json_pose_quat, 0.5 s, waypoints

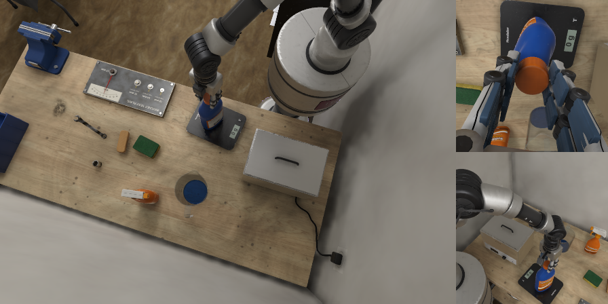R -9 -457 274, -2 -1 -100, 87 50 -2, 37. Camera 350 -570 1108, -19 10 -98, 46 89 0
{"arm": {"position": [-0.009, -0.457, 0.274], "rotation": [0.006, -0.501, -0.865, 0.008], "gripper": 0.037}}

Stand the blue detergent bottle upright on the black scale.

{"arm": {"position": [-0.009, -0.457, 0.270], "rotation": [0.006, -0.501, -0.865, 0.009], "gripper": 0.056}}
